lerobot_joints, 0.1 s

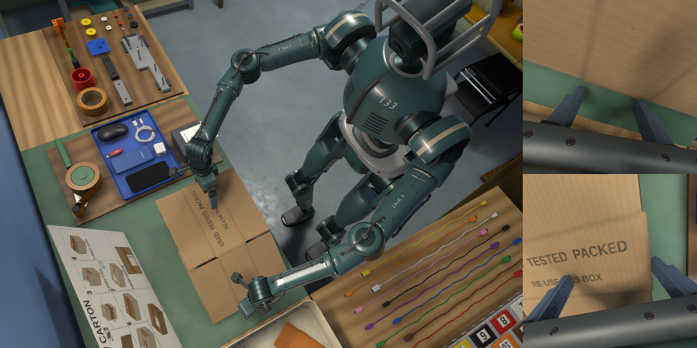R joints 77 16 -93 55 92 -71 37, 581 -90 102, 0 17 -99, 1 -98 -17, 110. L joints 71 22 -100 33 94 -67 -70, 596 294 15, -1 1 -100, -99 -14 1, 70. Torso joints 471. Base. Camera 809 440 1268, -32 -38 -87, -87 48 11
{"right_j1.pos": 76.9, "right_j2.pos": 16.3, "right_j3.pos": -93.4, "right_j4.pos": 55.0, "right_j5.pos": 91.7, "right_j6.pos": -70.8, "right_j7.pos": 37.1, "right_grip.pos": 100, "left_j1.pos": 70.6, "left_j2.pos": 21.8, "left_j3.pos": -99.8, "left_j4.pos": 32.6, "left_j5.pos": 93.8, "left_j6.pos": -66.7, "left_j7.pos": -70.2, "left_grip.pos": 64, "t1.pos": 470.8, "forward.pos": 0.0, "left.pos": 0.0, "turn_left.pos": 0.0}

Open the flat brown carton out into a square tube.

{"right_j1.pos": 76.7, "right_j2.pos": 16.3, "right_j3.pos": -92.8, "right_j4.pos": 55.1, "right_j5.pos": 92.5, "right_j6.pos": -70.6, "right_j7.pos": 36.6, "right_grip.pos": 100, "left_j1.pos": 70.3, "left_j2.pos": 21.2, "left_j3.pos": -99.2, "left_j4.pos": 32.1, "left_j5.pos": 94.4, "left_j6.pos": -66.3, "left_j7.pos": -68.5, "left_grip.pos": 64, "t1.pos": 470.6, "forward.pos": 0.0, "left.pos": -0.1, "turn_left.pos": 0.0}
